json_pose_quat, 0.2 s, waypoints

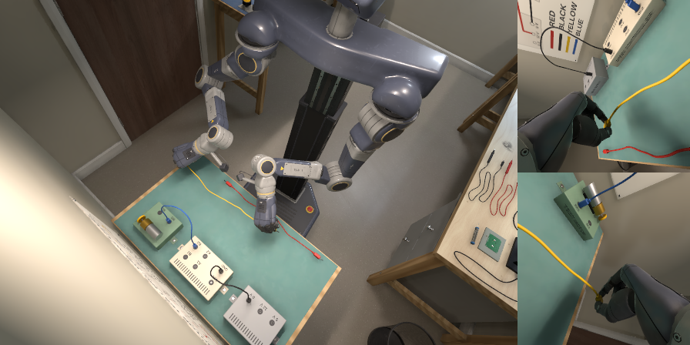R 364 -329 895, -17 -51 -84, 95 -32 1, 2, tips 15 33 124, 16 56 126, 7 44 67, -10 41 59, -21 41 54. L 383 96 895, -11 52 -85, -98 -20 1, 0, tips 15 -37 125, 15 -60 126, 7 -44 67, -10 -41 60, -21 -40 54. Base. Camera 704 167 1819, -45 -22 -87, -56 82 8
{"right": {"position": [0.364, -0.329, 0.895], "rotation": [0.167, 0.782, 0.557, -0.225], "gripper": 0.002, "thumb": [0.015, 0.033, 0.124], "index": [0.016, 0.056, 0.126], "middle": [0.007, 0.044, 0.067], "ring": [-0.010, 0.041, 0.059], "little": [-0.021, 0.041, 0.054]}, "left": {"position": [0.383, 0.096, 0.895], "rotation": [0.172, -0.743, 0.610, 0.215], "gripper": 0.000, "thumb": [0.015, -0.037, 0.125], "index": [0.015, -0.060, 0.126], "middle": [0.007, -0.044, 0.067], "ring": [-0.010, -0.041, 0.060], "little": [-0.021, -0.040, 0.054]}, "base": [0.000, 0.000, 0.000]}

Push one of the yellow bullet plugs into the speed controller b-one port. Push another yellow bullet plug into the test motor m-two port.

{"right": {"position": [0.381, -0.333, 0.932], "rotation": [0.129, 0.821, 0.526, -0.183], "gripper": 0.000, "thumb": [0.016, 0.038, 0.123], "index": [0.017, 0.050, 0.124], "middle": [0.007, 0.044, 0.068], "little": [-0.021, 0.041, 0.053]}, "left": {"position": [0.401, 0.086, 0.931], "rotation": [0.127, -0.783, 0.583, 0.178], "thumb": [0.015, -0.043, 0.123], "index": [0.016, -0.054, 0.124], "middle": [0.007, -0.043, 0.067]}}
